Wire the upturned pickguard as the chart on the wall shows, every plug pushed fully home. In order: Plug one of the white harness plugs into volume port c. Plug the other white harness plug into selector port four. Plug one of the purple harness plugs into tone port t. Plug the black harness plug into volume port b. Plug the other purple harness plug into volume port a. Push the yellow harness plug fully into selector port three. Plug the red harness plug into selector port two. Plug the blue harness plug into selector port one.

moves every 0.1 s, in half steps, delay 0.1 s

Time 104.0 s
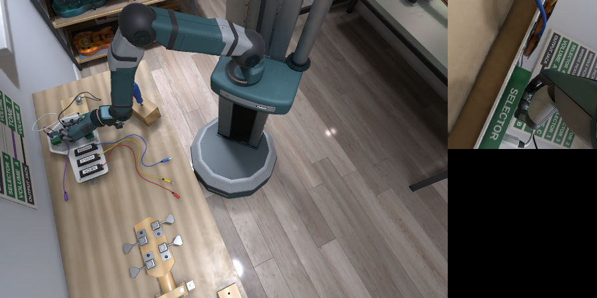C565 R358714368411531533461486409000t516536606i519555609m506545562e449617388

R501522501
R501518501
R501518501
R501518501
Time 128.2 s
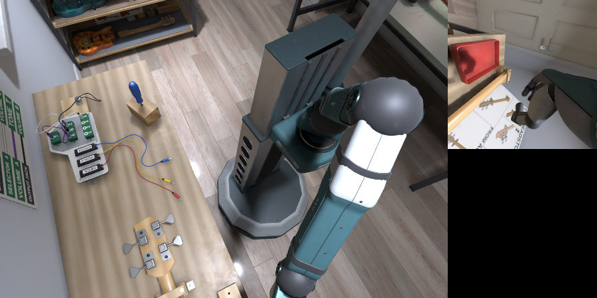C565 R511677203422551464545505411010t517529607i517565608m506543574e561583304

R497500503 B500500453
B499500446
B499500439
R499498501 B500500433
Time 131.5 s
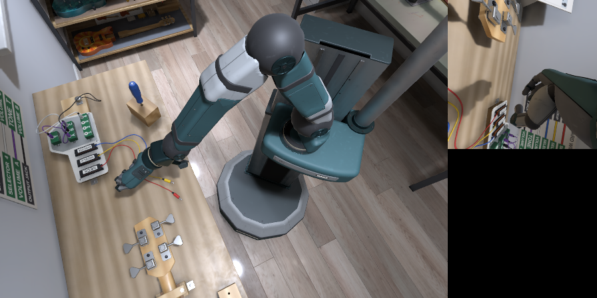C565 R432697318441571538445500416015t517526607i517568608m506543574e522583335

R563576517489512486500
R556570515490512487500
R549566514490512487500
R539560512492510488500
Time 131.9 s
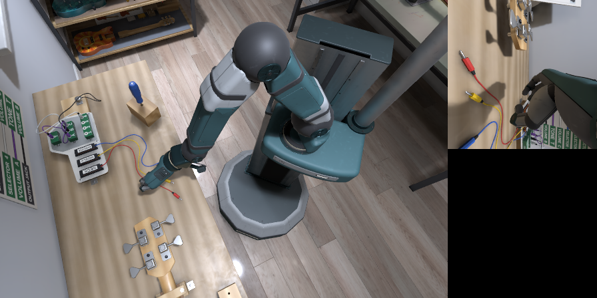C565 R445713322453580537438499422015t517526607i517568608m506543574e515587334

R531552509493508490500
R522544506496506493500
R514534503497504494500
R507520502
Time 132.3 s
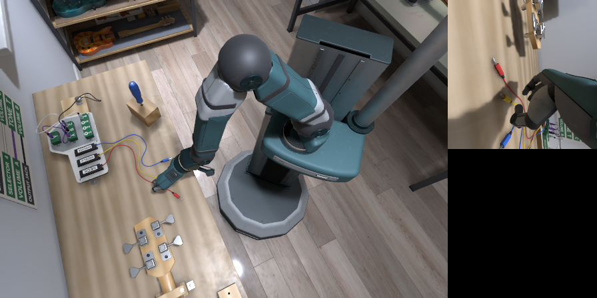C565 R452724324460584536433500426015t517526607i517568608m506543574e509592333

hold
R500500500
hold
hold
R500504500
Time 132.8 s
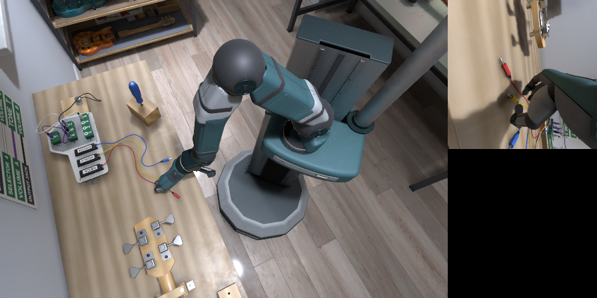C565 R452726324461585536433500426015t517526607i517568608m506543574e508593333

R500508500
R500510500
R500510500
R500512500
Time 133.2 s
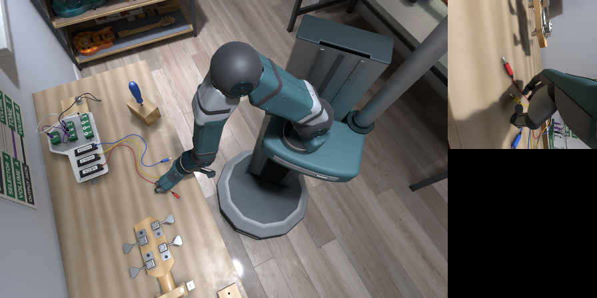C565 R452728324461585536433500426015t517526607i517568608m506543574e507595333

R500512500
R500510500
R500510500
R500510500
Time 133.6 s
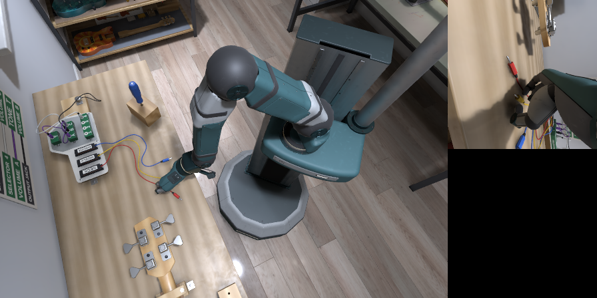C565 R452730324461585536433500426015t517526607i517568608m506543574e505597332

R500510500
R500500500
Ri500501501
hold
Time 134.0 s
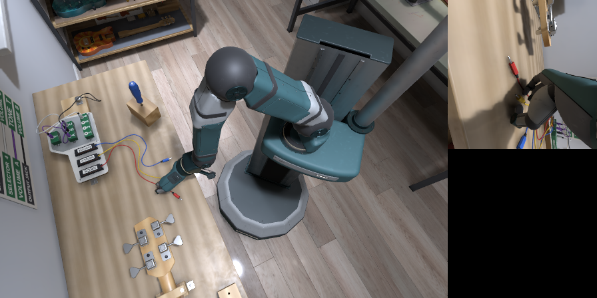C565 R452730324461585536433500426015t517526607i517568608m506543574e505597332

hold
hold
Ri499501500
Rt500505500i500495500
hold
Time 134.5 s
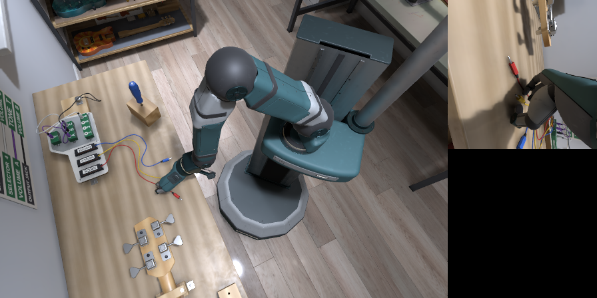C565 R452730324461585536433500426014t517526607i517568608m506543574e505597332

hold
Ri501495500
Rt501501500i501495500
Rt501502500i501495500
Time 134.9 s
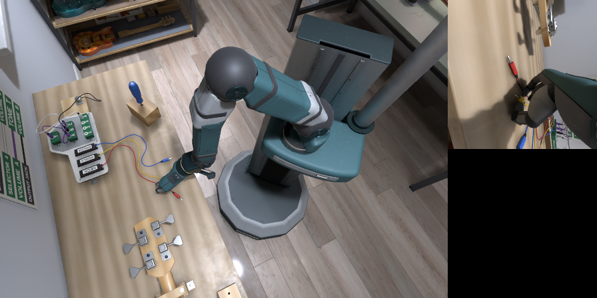C565 R452730324461585536433500426007t517531607i518562608m506543574e505597332

Rt500503500i500495500
Rt500503500i500495500
Rt500503500i500495500
R500504500t500503500i501495500
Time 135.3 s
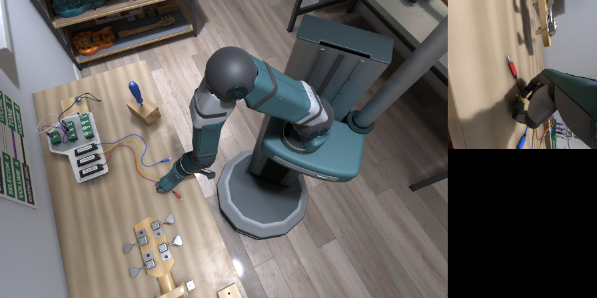C565 R452730324461585536433500426002t518533607i518557608m506543574e505597332

Rt500501499i500497499
R501504501t500505497i501494497m500500497
Rt501509495i502491495
R501502501m500500497
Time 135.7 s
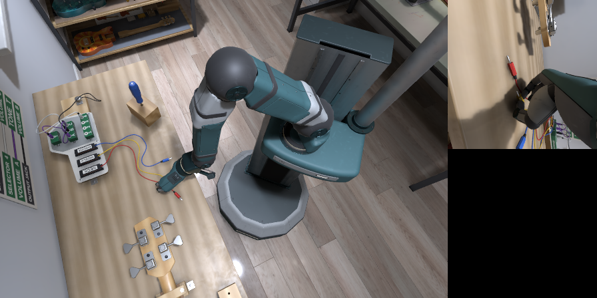C565 R452730324461585536433500426000t518535606i519556608m506543572e505597332

Rm500500497
R501504501m500500497
Ri501491495m500500497
Rm500500497
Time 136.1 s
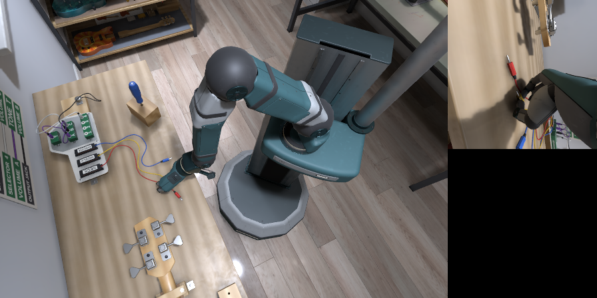C565 R452730324461585536433500426000t518535606i519556608m506543569e505597332

hold
Rm500500497
hold
R500504500497504497500m500500497
R499502501492510491500
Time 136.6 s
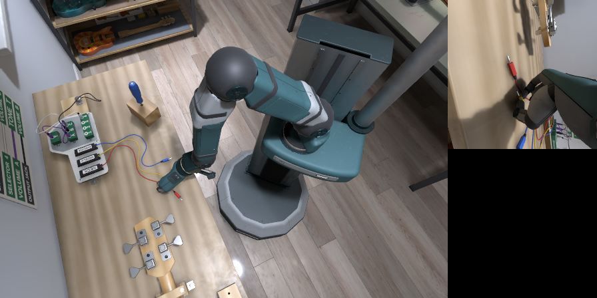C565 R452730324461585535433500426000t518535606i519556608m506543565e505596332

R500502503488518487500
R500502503483522485500m500502499
R500502503482526484500
R500502503481528485500
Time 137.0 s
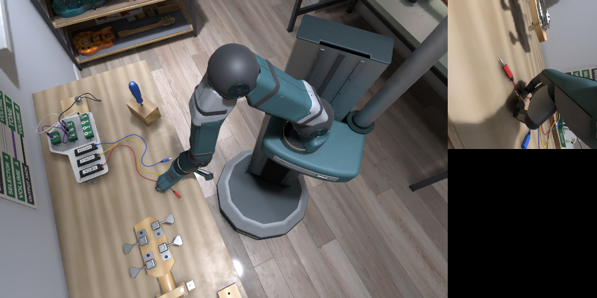C565 R453730324474592531423500436001t517535606i519556608m506545563e506595333

R499502501481528485500
R499502501480528488500
R500502503480528488500
R500500503480528491500i502492496
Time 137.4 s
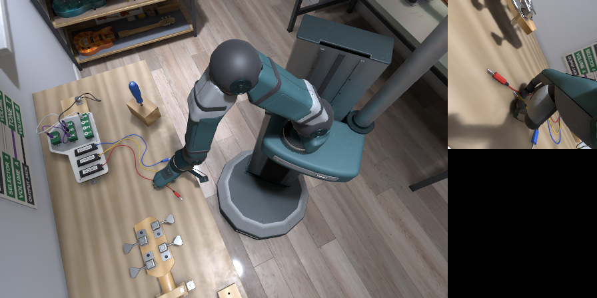C565 R453731323489597520411500453001t518535606i519556608m506545563e507594335

R500500503480528494500t501507497
R501502501480530494500t501504499i501495498
R500502500480530494500
R499502501480528494500
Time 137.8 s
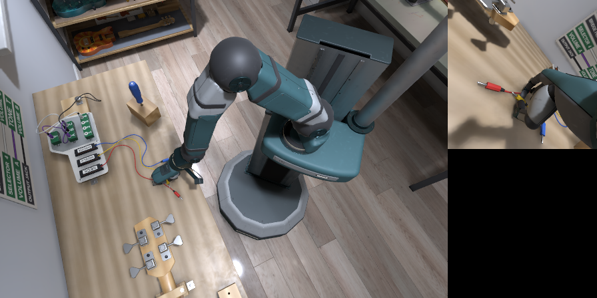C565 R454731323498600506403500474000t518535606i520556608m506545563e507594336

R500502503480528497500t500505498i500494497
R500502503479530498500t501506497i501493496
R501502501479530498500t501507497
R501502501480528500500t501508497i502492496
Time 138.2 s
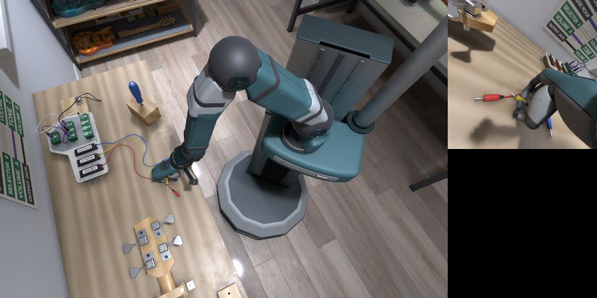C565 R454731323500600491400500496000t518535606i519555608m506545563e506594336

R501502501479528501500t501508496i501491495
R501502501479528504500
R501502501479528504500
R501502501477528505500t501508496
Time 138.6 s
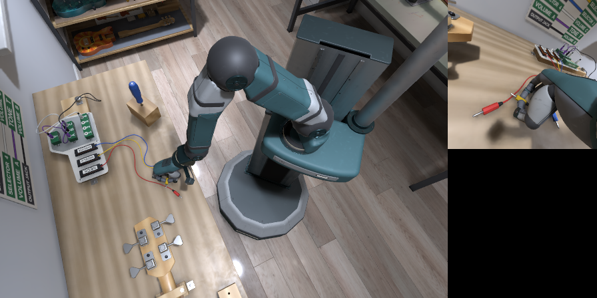C565 R454731322495597475402500518000t517536606i519555608m506545563e505595337

R501502501476526507500
R503504500477526508500
R503504500476524509500
R503504500476524512500
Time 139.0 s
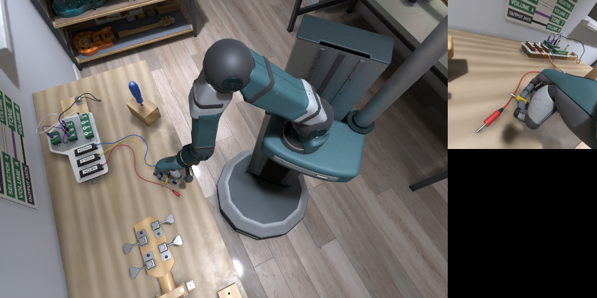C565 R453731322484590460407500537000t517536606i519555608m506545563e503598337

R503504500476522512500
R500504500476520512500
R500504500477518514500
R503504500480514514500
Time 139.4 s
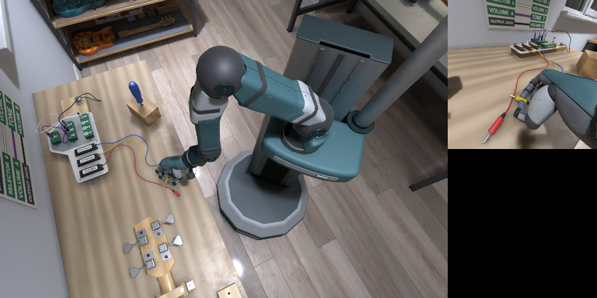C565 R453730322469580448414500551000t517535606i519555608m506545563e499603337

R503504500486510511500
hold
hold
hold
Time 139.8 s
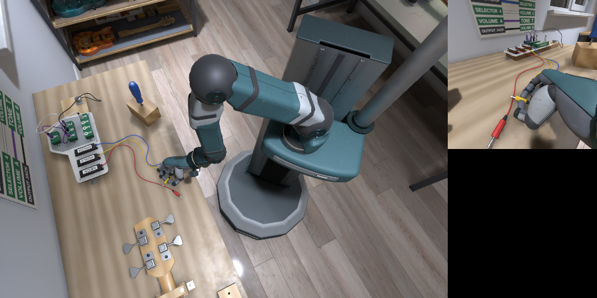C565 R453730322461573444418500557000t517535606i519555608m506545563e497606337

R500502500500500500500
hold
hold
R497490500500500500500
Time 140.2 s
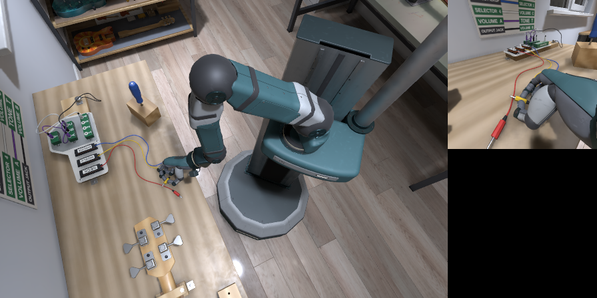C565 R453730322461573444418500557000t517535606i519555608m506545563e497606337

R493478504t502514493i502487493m500499501
R484470510504500502500t502517491i503485490
R476468515510496504500t502513493i503488492m501500500
R467468520520492506500t501509495i500491494m500501499
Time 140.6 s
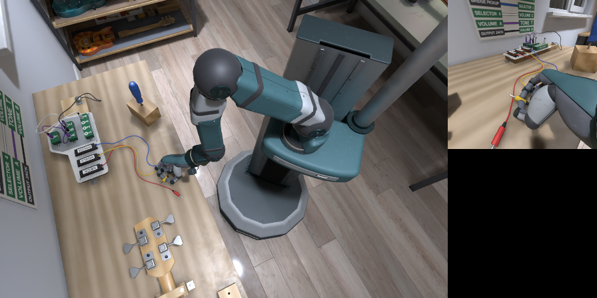C565 R450726323461574446418498557000t517536606i520555608m506544563e500601339

R460468525527488508500
R457470527530486508500
R454474530532486508500
R453476531532486508500
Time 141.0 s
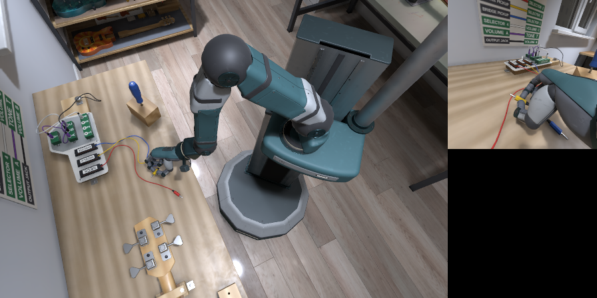C565 R442719329461582458413483547000t517536606i519555608m506546562e504596342

R450478531532486508500t501510495i502490494
R451480533532486508500t502512494i503488493
R451480533534486506500t501510495i502490494
R451482533534486506500t502512494i503488493
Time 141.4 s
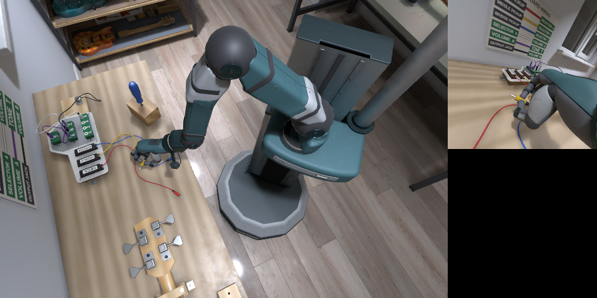C565 R431715336460588475410468531000t517536606i519555608m506546562e505595345

R451484533534486506500t502514492i503487491
R453486531532488505500t502516491i503485490
R453486531532488505500t502517489i504483488
R453486531534488506500t502519488i504482487
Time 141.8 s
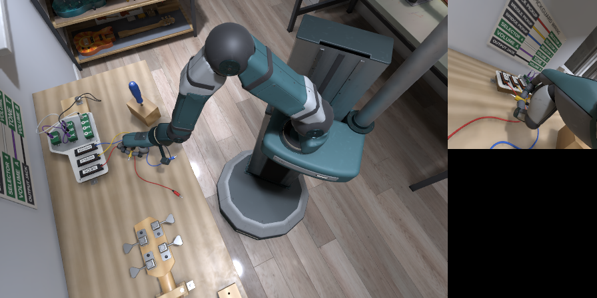C565 R420712344458590493410459512000t517536606i519555608m506546562e504596347

R453488531535488505500
R451488530534488504500
R451488530534488504500
R453490531534488504500
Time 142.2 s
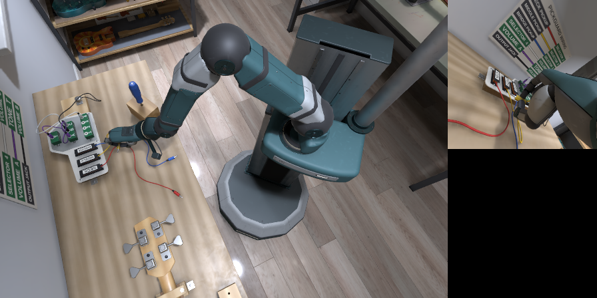C565 R409709351455588512411455492000t517536606i519555608m506546562e502599349

R455492532534488504500
R454492530535488505500
R455492529535488505500
R455492529534488504500
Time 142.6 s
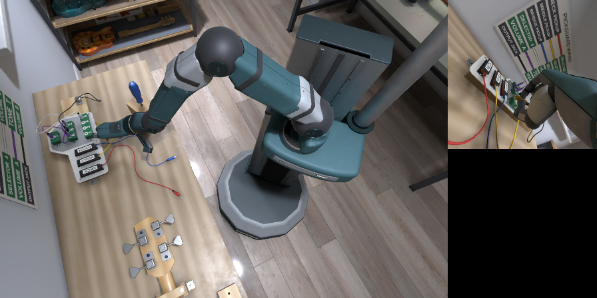C565 R398707358450581530414457472000t517536606i519555608m506546562e499603351

R455494529534490504500
R455494529534490504500
R458496529535490502500
R460498527535490502500
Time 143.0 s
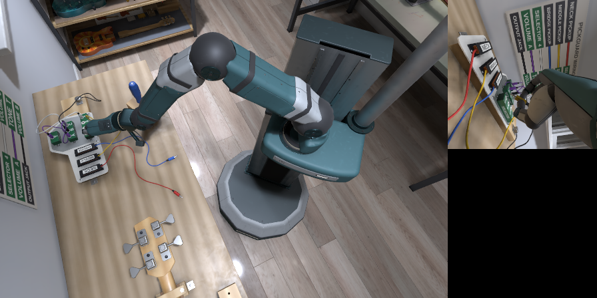C565 R388705365445570545418465454000t517536606i519555608m506546562e495608353

R458498526535490502500
R460500525535490502500
R463502525535490502500
R464502523535492502500
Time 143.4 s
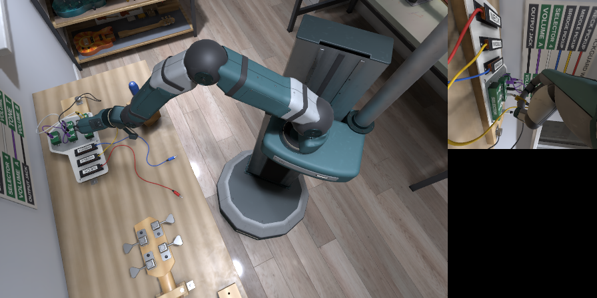C565 R379705371440556558423479440000t517536606i519555608m506546562e491615354

R468504522532492502500t502517489i504483488
R473508518531492501500t502519488i504482487
R477510514530492502500t502517489i504483488
R483512511521494502500t502515491i504485490
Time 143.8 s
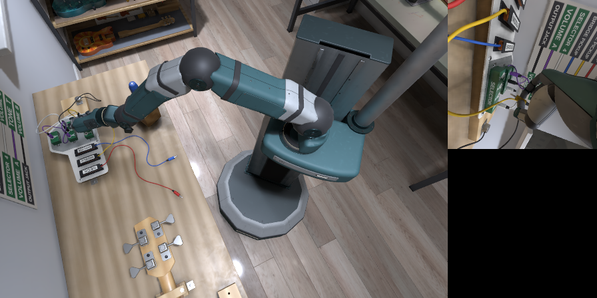C565 R372705376436540566427494432000t517536606i519555608m506546562e488622355

R488514508513498502500t501514492i503486491
R494508503506498500500t501509495i502490494m500500499
Ri502491495
R500498500t501509496m500499500
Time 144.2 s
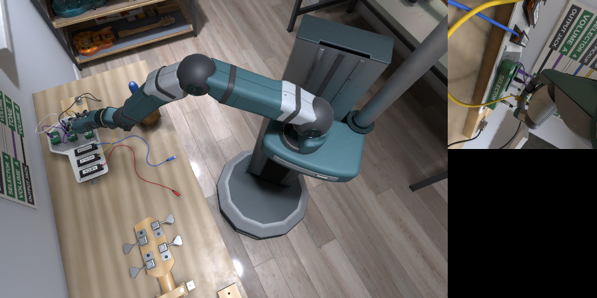C565 R370707378434533567428499430000t517536606i519555608m506546562e487625356

Rm500500501
hold
hold
R500502500500500503500
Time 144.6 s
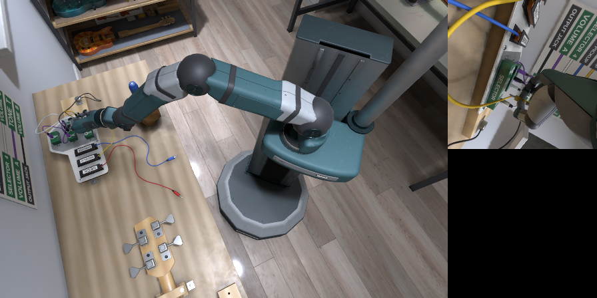C565 R370707378434534567428499430000t517535606i520555608m506545563e487625356

R499506501501500507500
R499508501501500510500
R499510501501500510500
R500510500
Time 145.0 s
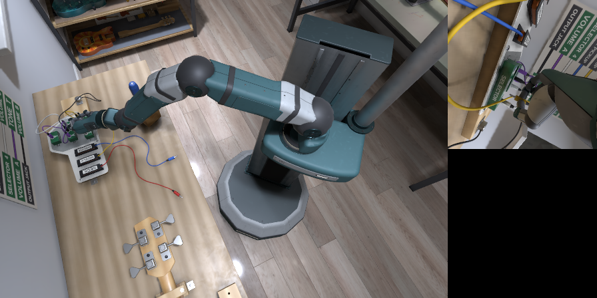C565 R369708378433530568428496430000t517535606i520555608m506545563e486628356

R500512500500500503500
R500510500
R500508500
R500506500
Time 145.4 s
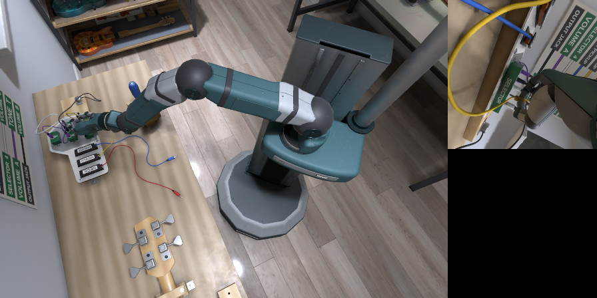C565 R369711378432528568428494430000t517535606i520555608m506545563e485630356

R500504500
R501504499
R503506500
hold
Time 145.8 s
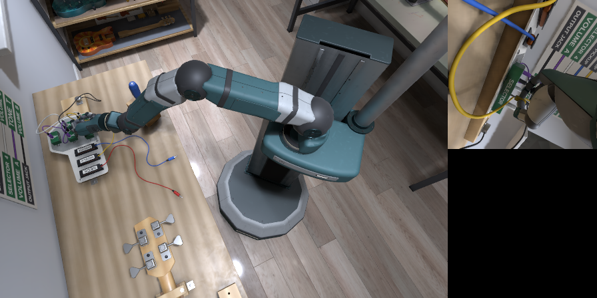C565 R369711378432528568428494430000t517536606i520555608m506545563e485630356

R500504500t501511494i501489493
Rt502513493i502487492
Rt502515491i502486490
Rt503517490i503484489
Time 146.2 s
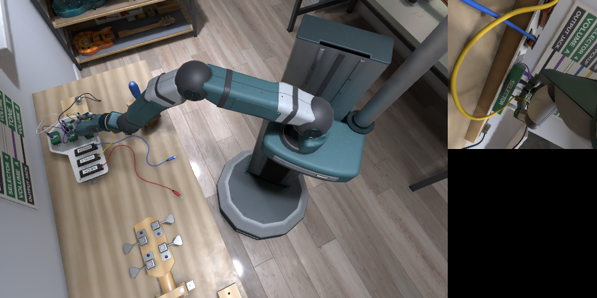C565 R369712378432528568428494430000t516536606i519555608m506545563e485630356

R500504500t503519488i504482487
R501508499
R503512500
R503514500
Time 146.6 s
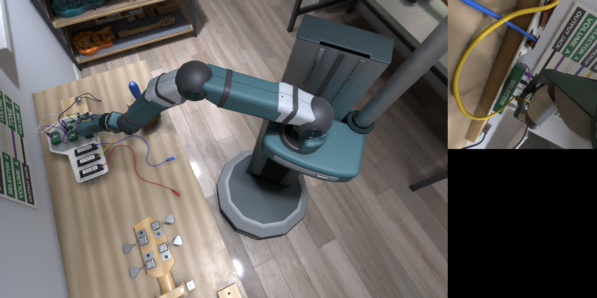C565 R370712378432528568428494430000t516536606i519555608m506545563e485631356

R503514500
R503514500
R501516501
R501516501
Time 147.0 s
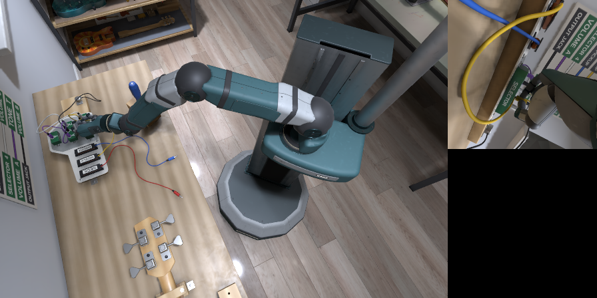C565 R370713378432528568428494430000t516536606i519555608m506545563e484632356

R503518500
R503520500
R503520500
R504520502
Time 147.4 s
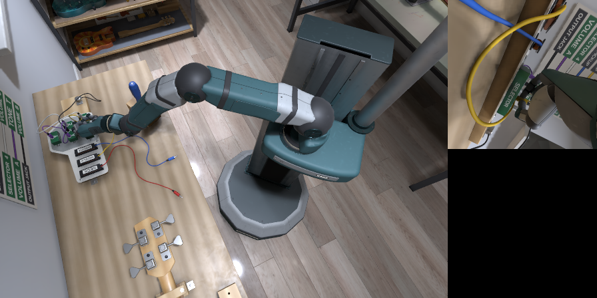C565 R370714378432528568428494431000t515537606i519555609m506545563e484633356

R501520501
R501522501
hold
hold
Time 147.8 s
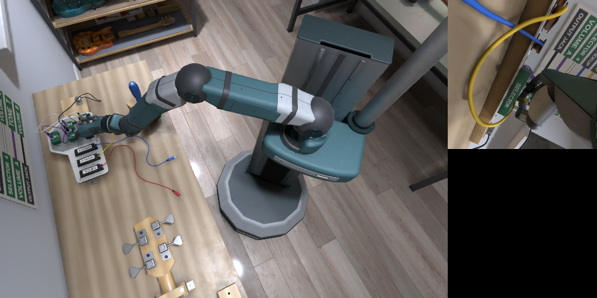C565 R370714378432528568428493431000t514537606i519555609m506545563e484633356

hold
R501518501
R501520501
R501522501
R501524501
hold
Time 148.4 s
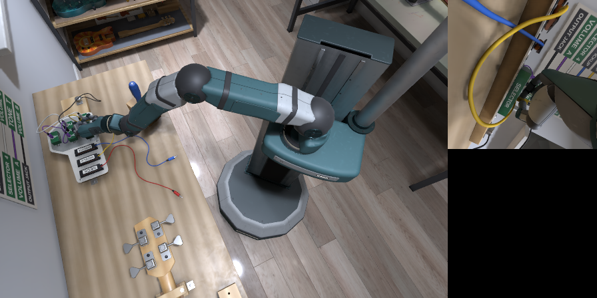C565 R370715378432527568428493431000t514537606i519555609m506545563e484633356

R503524500
hold
hold
R503520503
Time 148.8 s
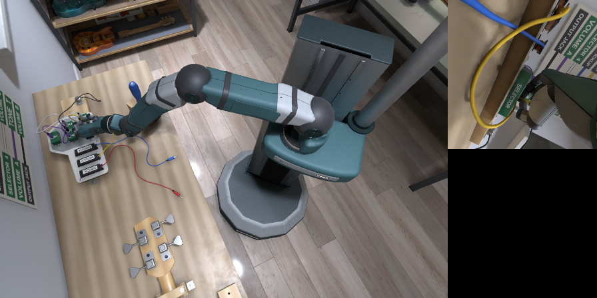C565 R370715378432527568428493431000t513537605i519555609m506545563e484633356

hold
R503522503
R503524503
hold
R504526502
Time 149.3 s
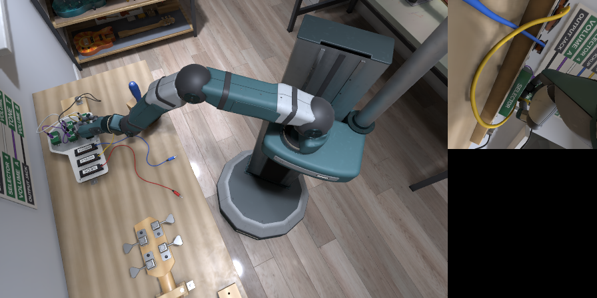C565 R370715378432527568428493431000t513537605i519555609m506545563e484634356

hold
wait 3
R503524503
hold
R503528503
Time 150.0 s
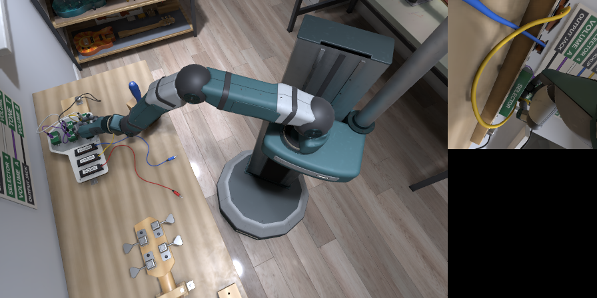C565 R370715378432527568428493431000t513537605i519555609m506545563e484634356

hold
R504530502
hold
hold
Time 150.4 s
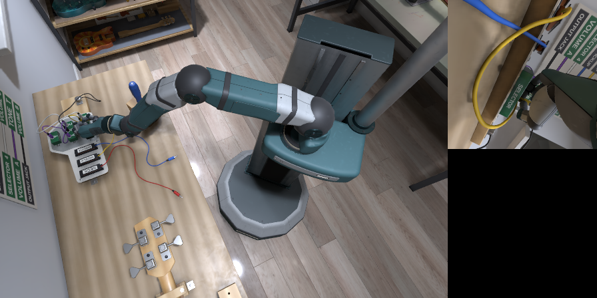C565 R370715378432527568428493431000t512537605i519556609m506545563e484634356

hold
R501514501501500499500t504509496i502489494
R500502500500500500500t501500500i500499500
R500500500t500498500i500502500
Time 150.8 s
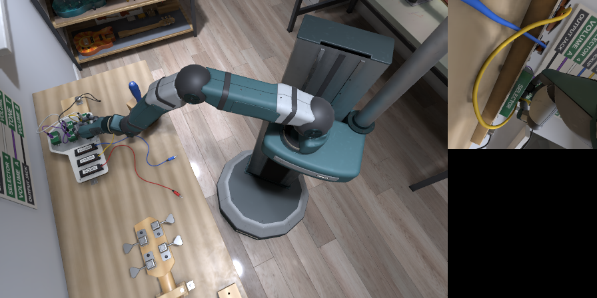C565 R370715378432527568428493431000t512537605i518556609m506545563e484633356

Rt500496501i500504500
R499496501t501493501i499508499m500499503
R499490501t504492502i499507499m500499506
R500486500t504498500i499504499
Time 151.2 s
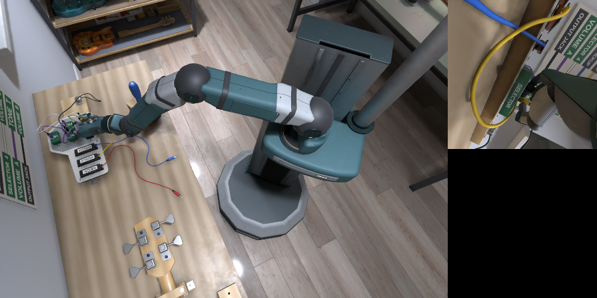C565 R370714378432527568428493431009t513530606i518563608m506544565e484633356

R500486500t504501500i500500499m500500506
R500490500i500499500m500500505
Rt502501500m500499505
hold
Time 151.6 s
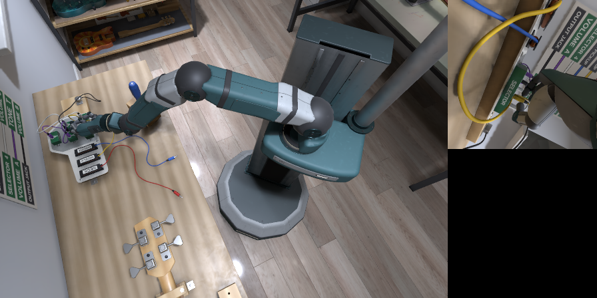C565 R370712378432527568428493431008t517531606i518564608m506544573e485631356

hold
Rt501504500i501495500
Rt500504500
Ri501495500
Rt500502500i501495500
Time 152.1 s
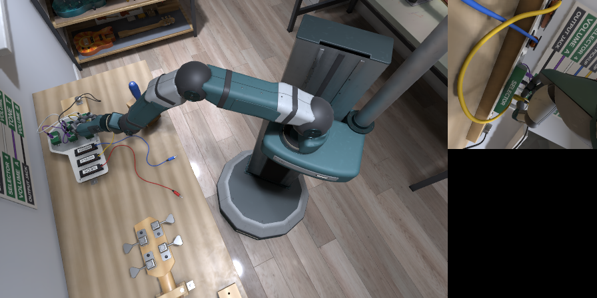C565 R370712378432527568428493431002t518534607i519559608m506543574e485631356

Ri500495500
Rt500497499i500499499
Rt501505496i501494495m500500499
Rt502513492i503488491m500500497
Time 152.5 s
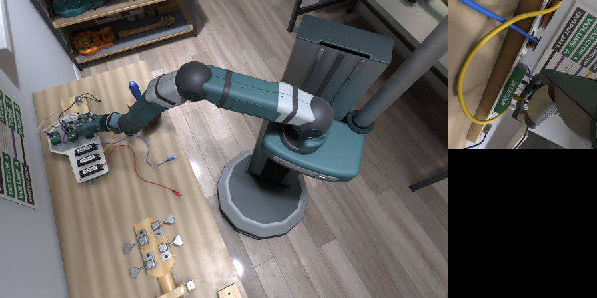C565 R370712378432527568428493431001t518534606i519556607m506543574e485631356

Rt502518490i503484489
Rt502516491m500500497
Rt502517491i504482489m500500497
Rt502517490m500500497
